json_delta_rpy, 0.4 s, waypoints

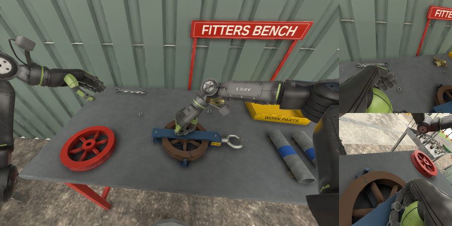R 448 -121 56, -1 1 -100, -29 96 1, 6, tips 18 32 105, 18 61 107, 6 43 72, -10 40 64, -21 39 57. L 535 211 242, -13 -66 -74, -98 19 0, 58, tips 15 -10 124, 21 -83 125, 4 -83 125, -12 -84 122, -27 -86 109. Base. Head -7 42. Camera 106 -10 496, 74 -9 -67, -12 -99 0

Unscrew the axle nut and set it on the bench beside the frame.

{"right": {"position": {"x": -1.4, "y": 1.8, "z": 0.7}, "rotation": {"roll": 0.5, "pitch": -0.5, "yaw": 48.5}, "grip": 0.00, "thumb": {"thumb_x": 0.6, "thumb_y": 9.1, "thumb_z": -3.3}, "index": {"index_x": 2.0, "index_y": -11.0, "index_z": -5.0}, "middle": {"middle_x": 0.0, "middle_y": 0.0, "middle_z": -4.6}, "ring": {"ring_x": 0.1, "ring_y": -0.1, "ring_z": -4.5}, "little": {"little_x": 0.2, "little_y": 0.0, "little_z": -3.0}}, "left": {"position": {"x": -0.1, "y": 0.0, "z": 0.1}, "thumb": {"thumb_x": 0.1, "thumb_y": 0.3, "thumb_z": 0.0}, "index": {"index_x": 0.0, "index_y": 0.2, "index_z": 0.5}, "middle": {"middle_x": 0.0, "middle_y": 0.1, "middle_z": 0.0}, "ring": {"ring_x": 0.0, "ring_y": 0.2, "ring_z": 0.0}}}
